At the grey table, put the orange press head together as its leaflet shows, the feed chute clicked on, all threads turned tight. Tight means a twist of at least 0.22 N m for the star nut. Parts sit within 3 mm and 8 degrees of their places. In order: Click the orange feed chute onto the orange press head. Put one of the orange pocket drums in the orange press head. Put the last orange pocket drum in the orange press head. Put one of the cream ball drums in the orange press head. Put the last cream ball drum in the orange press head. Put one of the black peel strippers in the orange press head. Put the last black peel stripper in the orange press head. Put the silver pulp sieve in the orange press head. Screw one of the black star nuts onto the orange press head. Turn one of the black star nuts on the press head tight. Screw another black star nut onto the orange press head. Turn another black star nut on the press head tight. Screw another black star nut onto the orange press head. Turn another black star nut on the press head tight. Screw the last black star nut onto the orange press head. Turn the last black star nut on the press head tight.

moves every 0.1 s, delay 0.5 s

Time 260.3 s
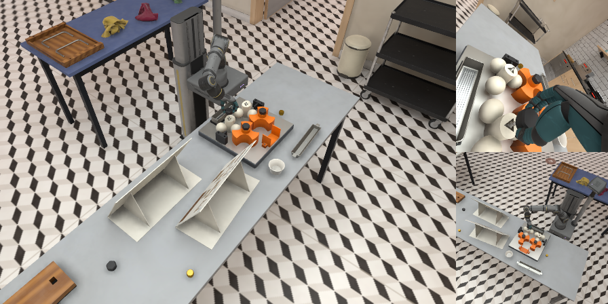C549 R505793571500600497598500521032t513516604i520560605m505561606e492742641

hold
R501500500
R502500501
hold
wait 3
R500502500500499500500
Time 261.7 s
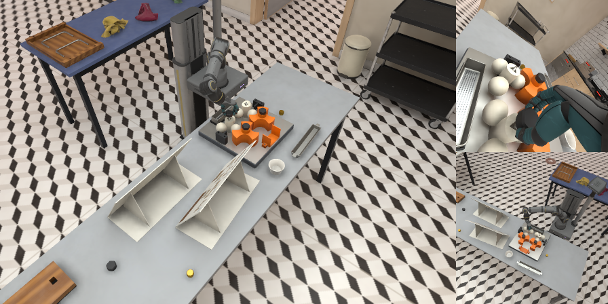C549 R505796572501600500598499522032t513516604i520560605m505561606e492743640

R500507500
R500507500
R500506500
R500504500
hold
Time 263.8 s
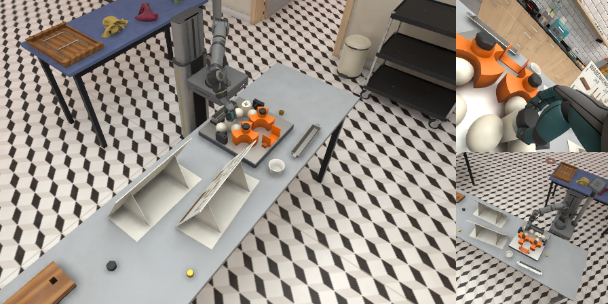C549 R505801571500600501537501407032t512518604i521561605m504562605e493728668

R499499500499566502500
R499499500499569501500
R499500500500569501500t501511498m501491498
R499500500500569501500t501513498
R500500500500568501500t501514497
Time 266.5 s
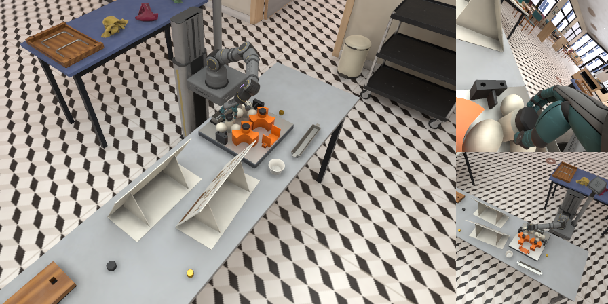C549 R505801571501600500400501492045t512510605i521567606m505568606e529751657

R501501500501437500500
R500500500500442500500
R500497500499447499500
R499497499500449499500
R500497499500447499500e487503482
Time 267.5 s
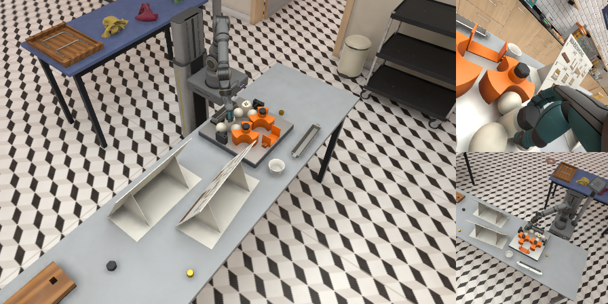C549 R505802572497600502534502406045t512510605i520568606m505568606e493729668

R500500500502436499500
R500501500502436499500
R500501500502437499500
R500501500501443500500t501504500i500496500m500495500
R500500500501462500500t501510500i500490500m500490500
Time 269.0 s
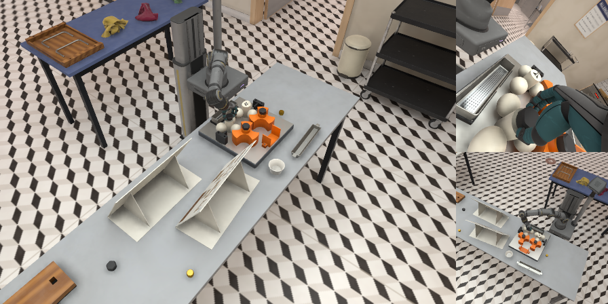C549 R505801571498600499585502553033t513517604i520562605m505562605e491749635

R499499500499563500500
R499499500499561500500
R499499500499559500500
R499499500499554500500
R499499500499550501500
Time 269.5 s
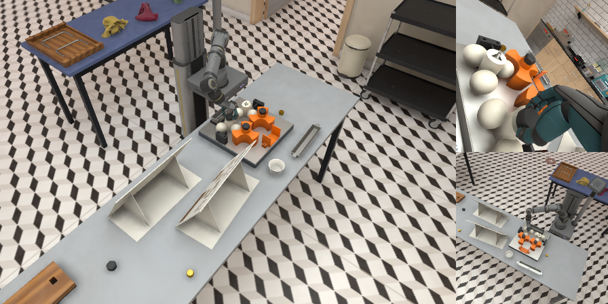C549 R505801571498600500588502452032t512517604i520562605m505562605e492733655

R500500500499548501500t502511498e516500509
R500500500499550501500
R499499500499554501500
R499499499500558502500
R499498500500561502500
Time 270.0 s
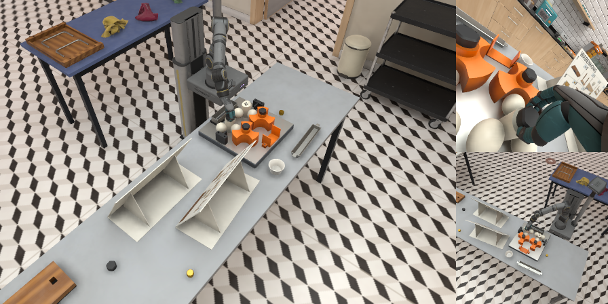C549 R505801571499600501520501402032t513518604i520563606m506563605e492728670

R499498500500563502500
R499499500499564502500
R499499500499564501500t498513497m500493498
R500499500499563501500
R500499500500563500500
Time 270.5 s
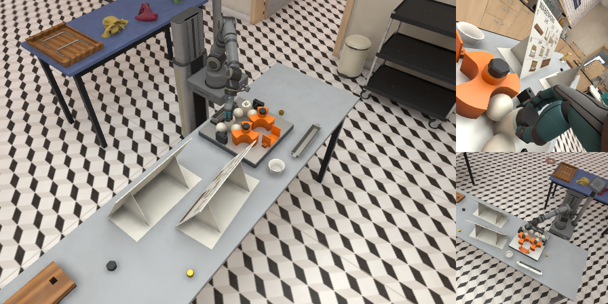C549 R505801571501600501441501419032t515518604i520562606m506562605e509732668

R500499501500559500500
R500499501501541500500
R499499501501521500500
hold
hold
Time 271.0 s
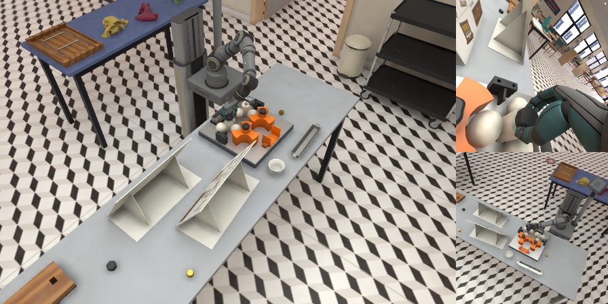C549 R505801571500600499400500503032t513517604i520561606m506561605e525751651

R500499501
R500499501500500500500
hold
hold
hold
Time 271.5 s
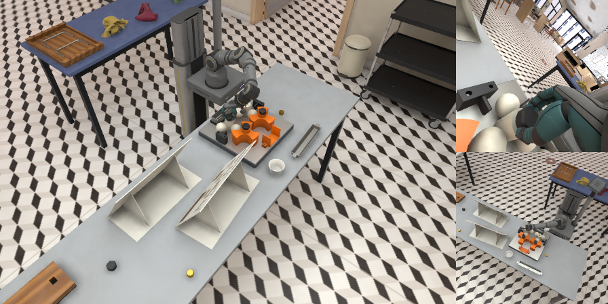C549 R505801571500600500408500539032t513517604i520561606m506561605e522758641

Rt501512498i499494499m499495499
Rt500505499i500498499m500498499
Rt500499500i500501500m500501500
Ri500501500
Rt500498500i500502500m500502500
R500499500500496500500t499498500i500502500m500503500
R500499500500479500500t499496500i500505500m500505500
R500499500500458499500t499496500i499504500
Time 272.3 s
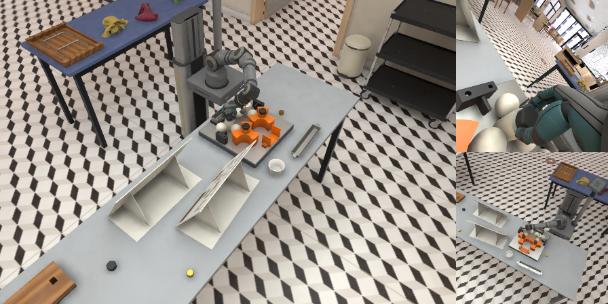C549 R505801571500600500408500540035t514515604i521563605m506562605e522758641

R500499501500443499500t500498500
R500499501500437500500
R500500500499436501500
R501500500500436500500
R501500500500436500500
R500500500500436500500
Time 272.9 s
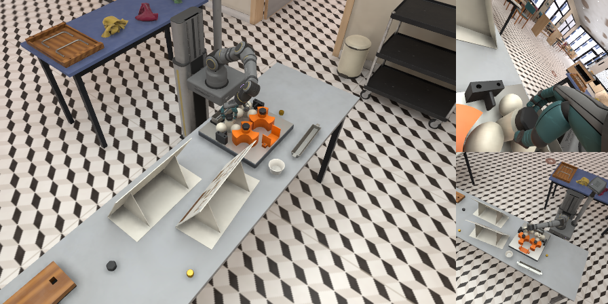C549 R505801571501600500400501492044t513511604i520567605m506567605e525750652

R501501500500439500500
R501501500500442499500
R500500500500445499500
R499498500499448499500
R499498499499450499500e478499492
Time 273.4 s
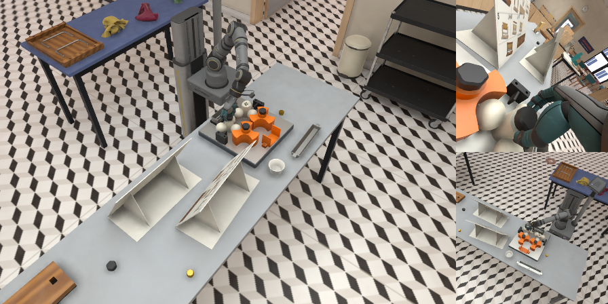C549 R505801571500600501450501413044t513511604i520568605m506567605e509732669

R500498499499448499500
R500498498500445499500
R501498498500441498500
R502499498500438498500
R501500498500436498500e494522452
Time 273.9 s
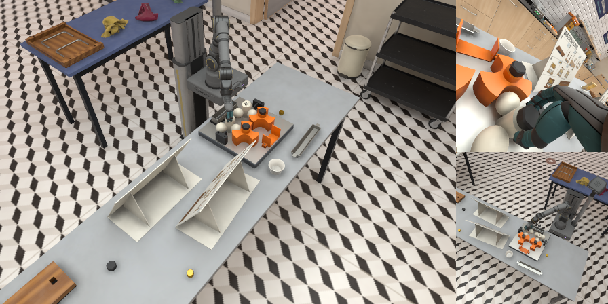C549 R505802572499600502529502404044t513511604i520568605m506568605e492728669

R501500499500436498500
R500500499501436498500
R500500500501436499500
R500501500501436499500
R500501500501439499500t500503500i500498500m500498500
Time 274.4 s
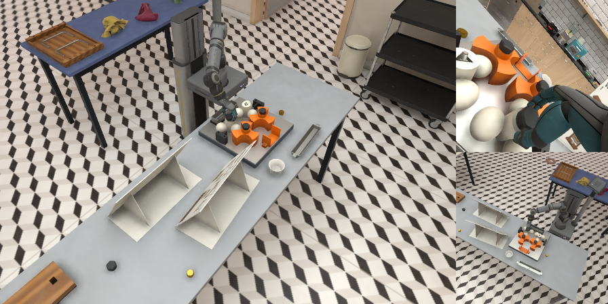C549 R505801571498600500589502455044t513511604i520568605m506568605e490733655

R500501500502456500500t500509500i500492500m500492500
R500500501501477500500t500512500i500488500m500488500
R500500501t500504500i500498500m500498500
R500500501500501500500t500508498i500499499m500498498
R500500500500519500500t501514497i499498499m500496498
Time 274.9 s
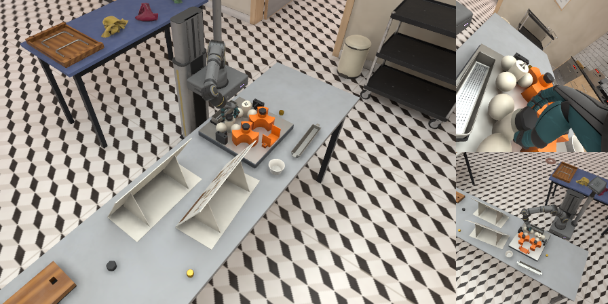C549 R505801571499600499587501549044t513511604i520568605m506567605e488749634

R501500500500540500500i499496499
R501499501500556500500t501514497i499494499m499493498
R501499501500562500500
R501499500500563500500
R501499500500563500500
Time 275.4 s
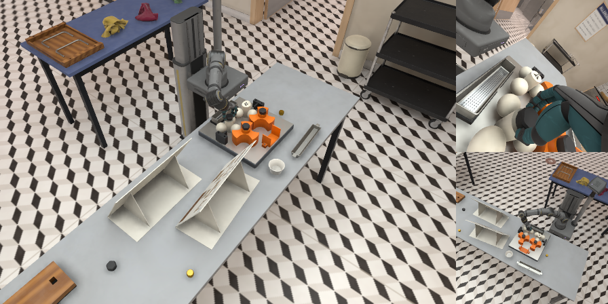C549 R505801571499600500579501561034t513516604i520562605m506563605e488753631

R500499500500563500500
R500499500500563500500
R500499500499561500500
R500499500499558501500
R499499500499554501500
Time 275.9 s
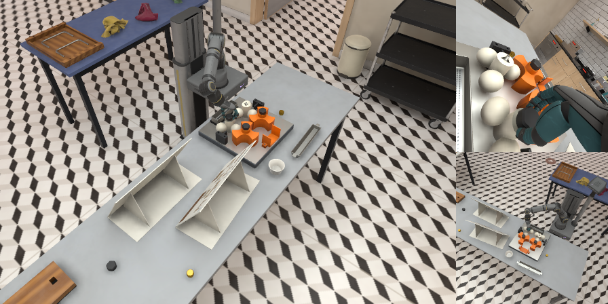C549 R505801571499600501594501467033t512517604i520562605m505562605e488736650

R500499499500549501500
R500499499499545500500
R500499499500545501500
R500499499500548501500e519502499
R499499499500551502500
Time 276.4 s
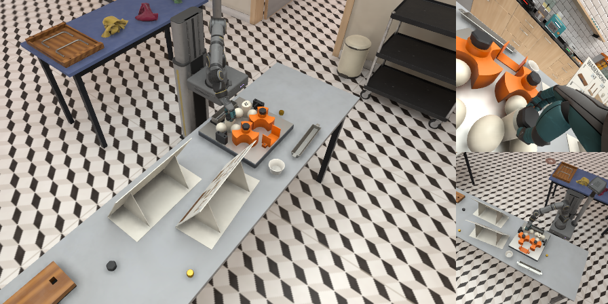C549 R505802572500600502533502406033t512518604i520563605m505563605e489728667

R499499499499556502500
R498499499499561502500
R498498499500564502500t501511498i499493499
R499498499500564502500t500509499i499494499m501495499
R499499500500563501500t500511498m501495499
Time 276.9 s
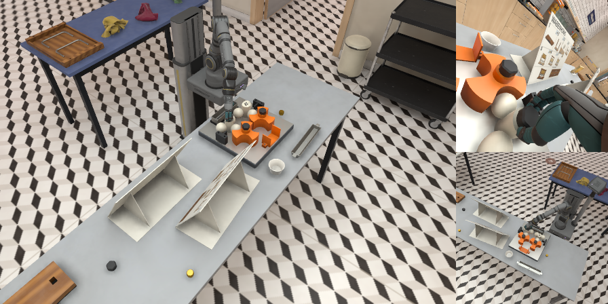C549 R506802572502600502470502405033t513518604i520563605m505563605e495728669

R499499500500563501500t500514497
R499499500500563501500t500515497i499494499m500494499
R499499500501557501500
R499500501501538500500t501515497
hold
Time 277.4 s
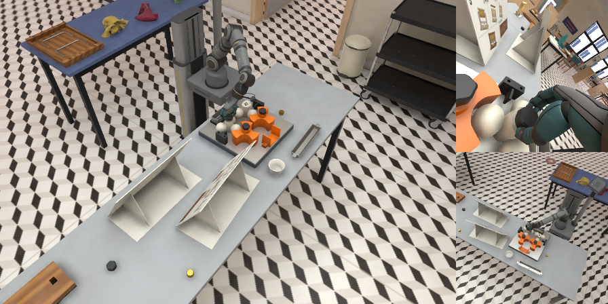C549 R505801571501600500405501468033t513516605i520562605m506562605e513738657

hold
R499499501
hold
R500499500500500500500
hold
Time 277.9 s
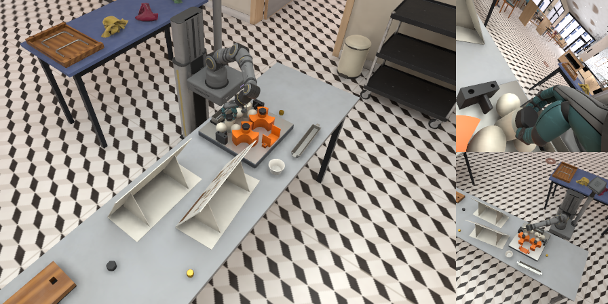C549 R506801571500600500408500538033t513516605i520561605m506561605e517753641

hold
hold
R500499500500500500500
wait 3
R499499501t501513497i499495499m500495498
Rt500505499i500498499m500498499
Rt500499500i500501500m500501500
Rt500499500
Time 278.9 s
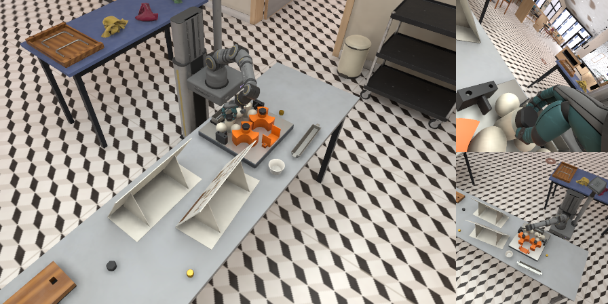C549 R506801571500600500408500539033t513516605i520562605m506562605e517754640

Rt500499500i500502500m500502500
R499500500500497500500t500499500i500503500m500503500
R500500500500479500500t500496500i500505500m500505500
R500499500500458500500
R500499501500443500500
R500499501500437500500t499500500
R500500500500436500500
R501500500500436500500
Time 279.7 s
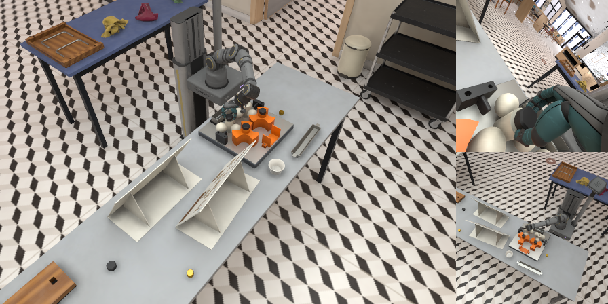C549 R505801571500600500407500537039t513513605i520564605m506564605e518752642

R501500500500436500500
R501500500500437500500
R501499500499440500500
R500500500499443500500
R500499500499448500500
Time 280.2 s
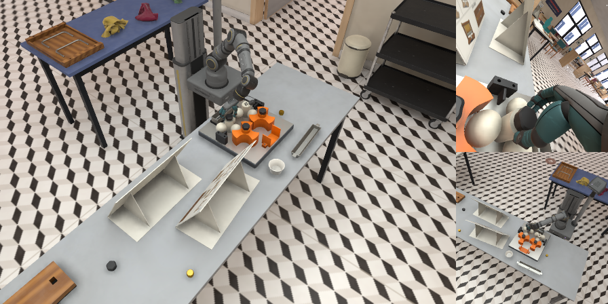C549 R505801571500600500411500455045t513511605i520568605m506568605e509735662

R499499499500452500500
R499498499500455499500
R499499499500454499500
R500498498499451499500
R501499498499447499500e494508473
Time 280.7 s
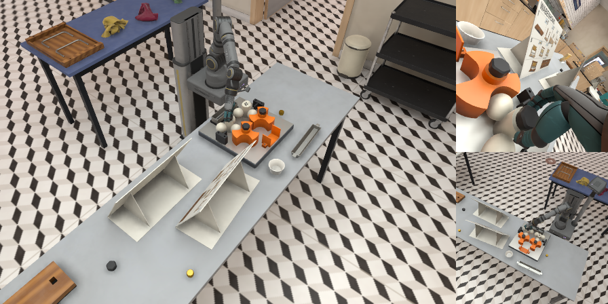C549 R506802572499600501483501402044t512511605i520568605m506568605e493728670

R501498497499442498500
R500499498500439498500
R500499498501437498500
R500500499501436499500
R501500500501436499500
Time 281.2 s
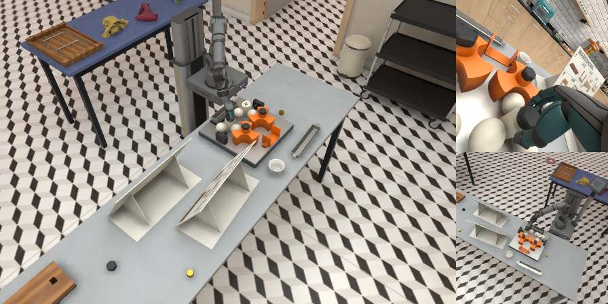C549 R505801572498600500552501414044t512511605i520568605m506568605e489729665

R500500500501436499500
R500500500501436499500
R500500500501444500500t500505500i500495500m500495500
R500501500501464500500t500510500i500490500m500490500
Rt500502500i500499500m500499500
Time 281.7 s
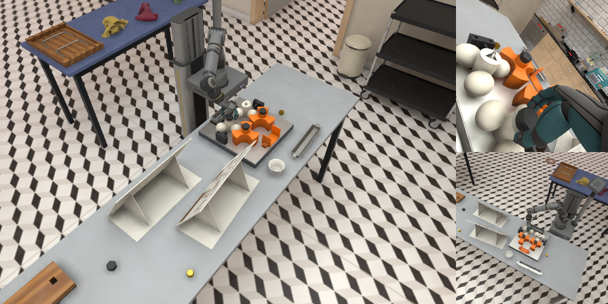C549 R505801571499600499600501491044t512511605i520568605m506568605e487739645

R500500501500496500500t501506499i500498500m500498499
R500500500500507500500t501510498i499497499m499496498
R500500500500527500500t501514497i499494499m499494498
R500499500500547500500
R500499501500559500500t501513497i499494499m500493498
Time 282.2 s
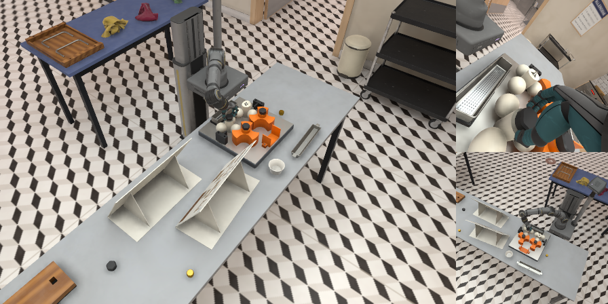C549 R505801571500600500577500564034t512515605i520562605m506563606e488754630

R501499500500563499500
R501499500500564499500
R500499500500564500500m500493499
R500499500500563500500
R500499500500562500500
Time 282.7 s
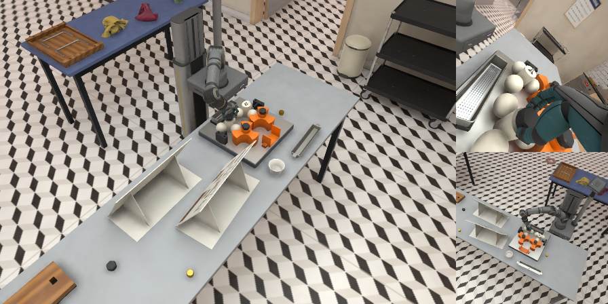C549 R505801571500600500594501535033t512517604i520562605m505563605e486744639

R499499500499559500500
R499499500500555501500
R499499500500550501500
R500499500500546501500
R500499500499544500500
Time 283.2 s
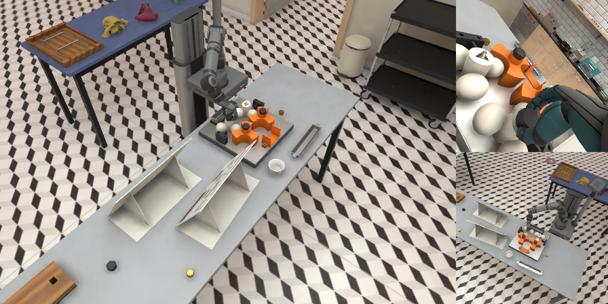C549 R505801571500600500582500442033t512518604i520562605m506563605e488731660

R500500500500546501500
R500499500500548501500t500511498i500492499m499491498
R499499499500553502500
R499499499500558502500
R499499499500562502500
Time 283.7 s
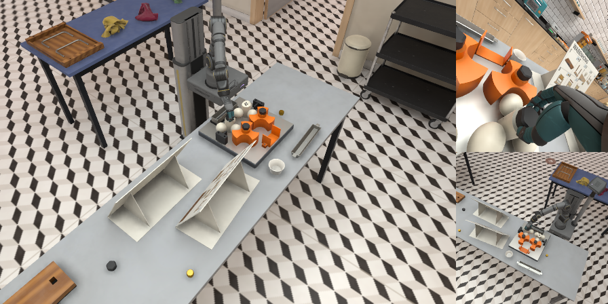C549 R505801572501600501509501400033t513519604i520563605m506564605e490728670

R499499500500564502500
R499499500500564502500t501511498i498494499m500494498
R499499500500563501500t501513498m500494498
R500499500500563500500t501512498m500495498
R500499500500563500500t501514497
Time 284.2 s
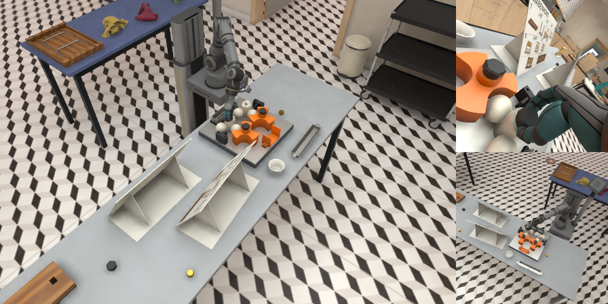C549 R505801571501600501441501419032t512518604i521562605m505563605e500731665

R500500500501551500500
R499500500501531500500
Rt502513497
R499499501
hold
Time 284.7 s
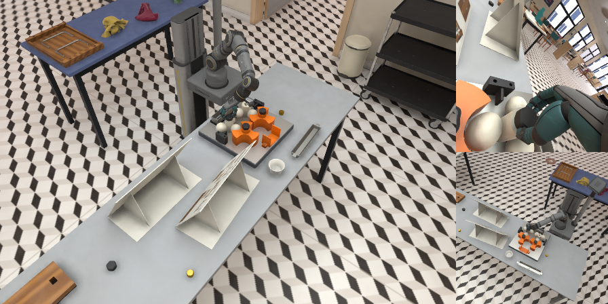C549 R505801571501600499400501503032t512517605i520561605m505561605e514745647

hold
Rt501507499i500497500m500497500
R499499500t499500500i500499500m500500501
R499499500500500500500t500499500i500501500m500501500
Rt500499500i500502500m500502500
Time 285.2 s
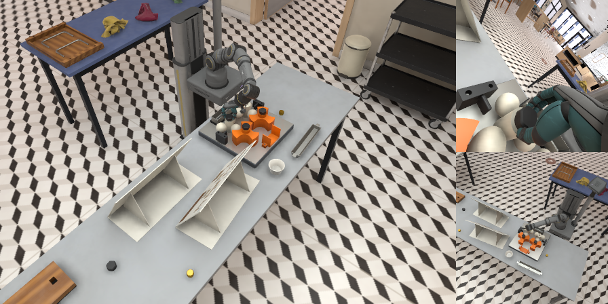C549 R505801571500600500408500539032t512517604i520561605m505561605e514752640

Rt500499500i500503500m500503499
R500500500500497500500t500498500i500503500m500503500
R500499500500478500500t500495500i500504500m500504500
R500499500500457500500t501496500
R500499500500440500500t501498500
R500500500499435500500
R501500500499433500500
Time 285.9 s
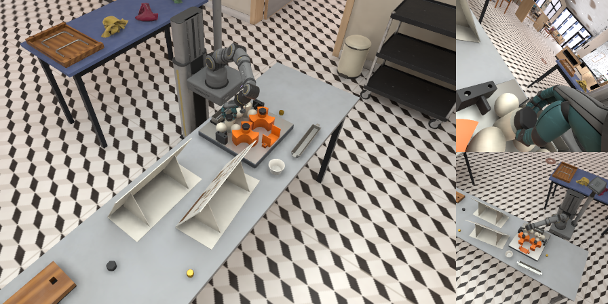C549 R505801571500600500407500537039t512514605i520565605m505565605e514752640

R501500501499433500500
R501500501499433500500
R501500501499434500500
R500499500499441500500
R500499500499447500500
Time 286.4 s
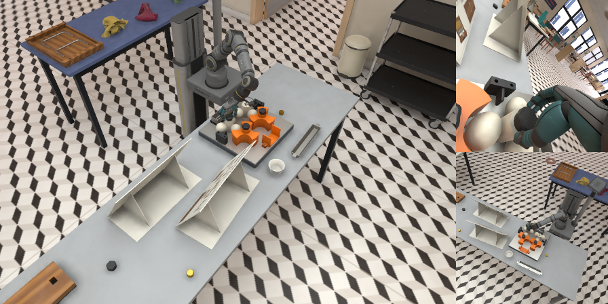C549 R505801571501600500408501461044t512511605i520567605m505567605e508736658

R500499499499453500500
R499499499499455500500
R499499498499457500500
R499499498500456500500
R500499498500451499500
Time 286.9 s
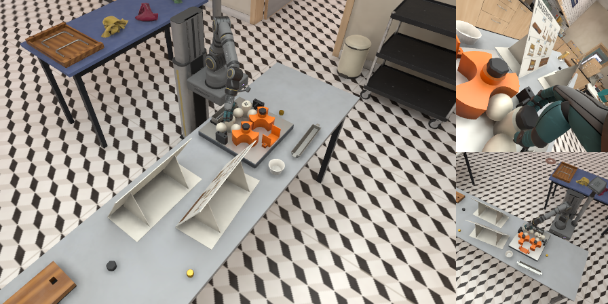C549 R505802572500600500478501403044t512511605i520567605m505567605e492728670

R500498498500445499500
R501498498499440498500
R501499498499436498500
R501500499500434498500
R500500499500434499500
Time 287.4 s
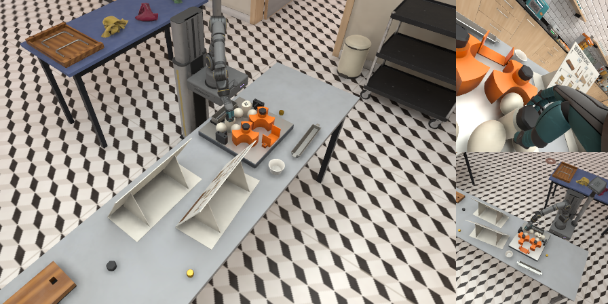C549 R505802572499600501552501414044t512511605i520567605m505567605e489728667

R500500500500434499500
R500500500501435500500t500503500i500498500m500499500
R499501500501452500500t500508500i500492500m500493500
R499501500501473500500t500509500i500491500m501491500
Rt500506500i499498500m500498500
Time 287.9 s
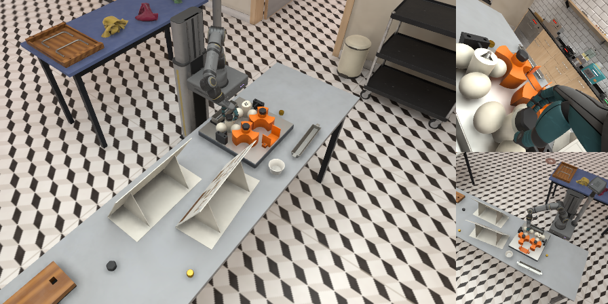C549 R505801571500600499599500485044t512511605i520567605m505567605e487737648

R500500501500499500500t501510498i499497499m500496499
R500500500500517500500t501517495i499494498m500493497
R500499500500539500500t502518495i499492498m500492497
R501499500500556500500t502519495i499490498m500490497
R501499501500563500500
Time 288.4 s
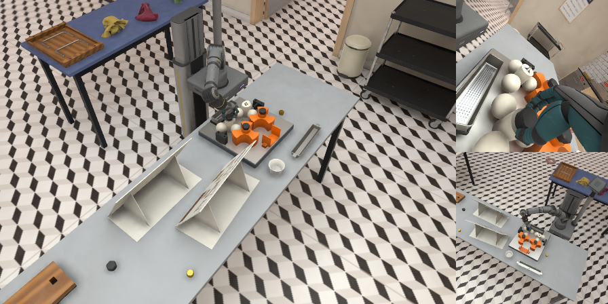C549 R505801571501600500589500546034t512516605i520562606m505563606e487749634

R500499501500565500500
R500499501500565499500
R500499500500564499500
R500499501500563500500
R499499501500558500500
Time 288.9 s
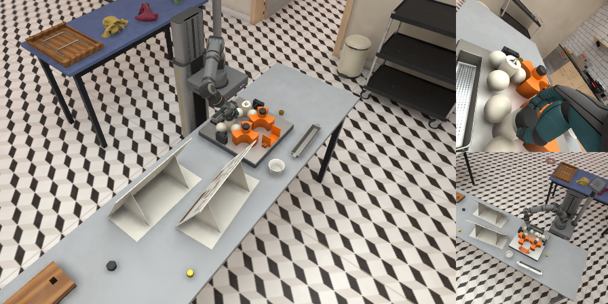C549 R505801571500600500600500492032t512518604i520561605m505562605e487738646

R500499500500551500500
R500499500500546500500t504517496m500489497
R500499500500543500500
R501499500500543501500
R501499500500543501500
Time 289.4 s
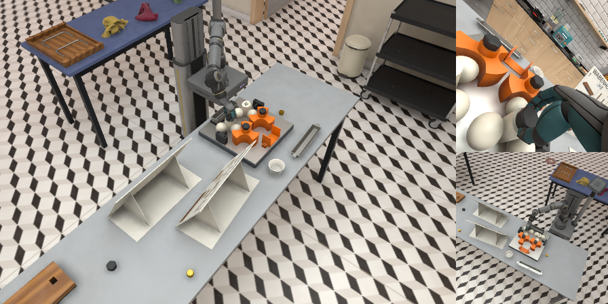C549 R505802571500600500550500414031t511519604i520562605m505563605e489728666

R500499500500549501500
R500499499500556501500
R500499499500562502500
R500498499500565502500e545521470
R500498500500565501500
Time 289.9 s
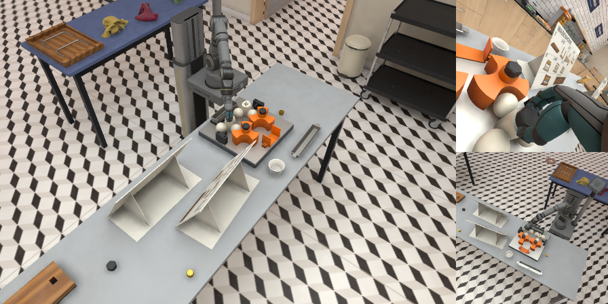C549 R505802572501600500479501402031t512519604i520562605m505563605e491728670

R500499500500565501500
R500499500500555501500
R500499500501542501500
R499499500501531500500t505519495
R499499500500527500500
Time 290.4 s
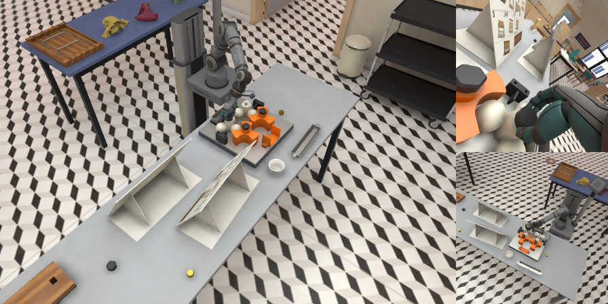C549 R505801571501600500408501460031t513518604i521561605m506562605e507734660

R499499500500526500500t509519495
R499499500500526500500
R499499500501520500500
Rt512519495m499492498
hold
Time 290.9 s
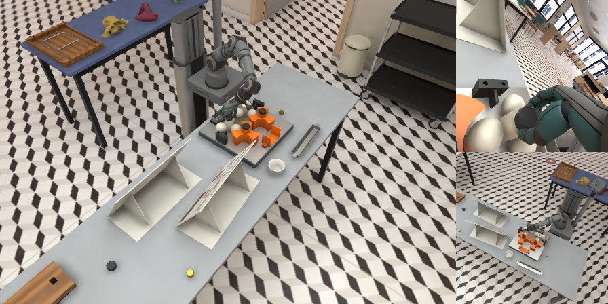C549 R505801571500600500401500514030t508518604i521561605m506561605e515746647

Rt514519495
hold
Rt512518496m499493498
Rt506508499i499496499m500497499
Rt499500500i500501500m501500500
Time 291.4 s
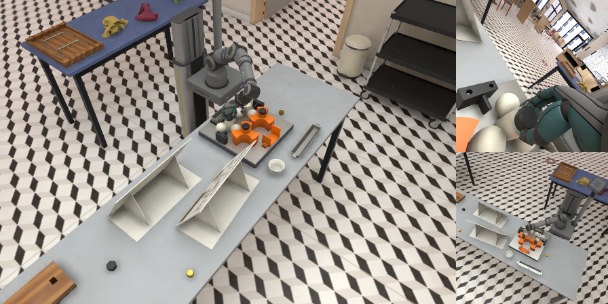C549 R506801571500600500407499538030t507518604i521561605m505561605e515752640

Rt500499500m500501500
Rt501499500i500502500m500502500
Rt502498500i500503500m500503500
Rt502497500i500504500m500504500
Rt504492500i499507500m500507500
Rt506492500i499505500m500505500
Rt505495500
Rt503499500i499501500
hold
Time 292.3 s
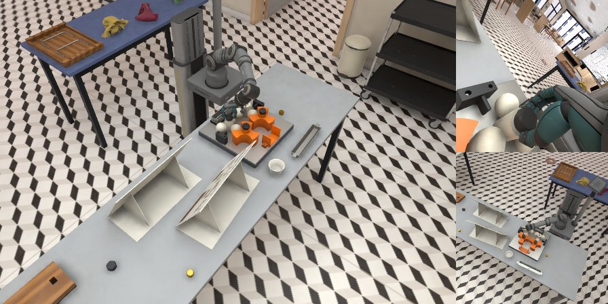C549 R505801571500600500408500539038t506514604i522564605m506564605e515752640

R500499500
hold
R500499500499500500500
R500492501496500499500
R500483501492500498500i500501500m500501500
R500475501490496498500
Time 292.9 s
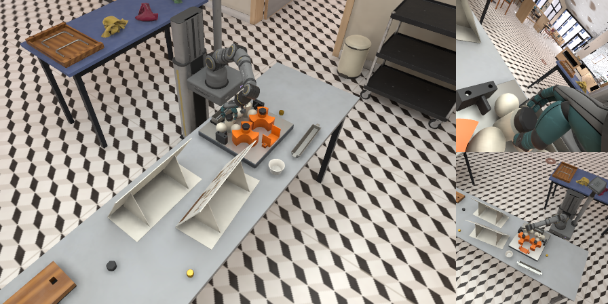C549 R505801571500600500408500539048t512508604i520569605m506569605e515753640

R501472499490490499500m500501500
R502475496494484501500
R502480494498480502500
R502486492502478503500
R503488492503477503500
R503489493504477504500
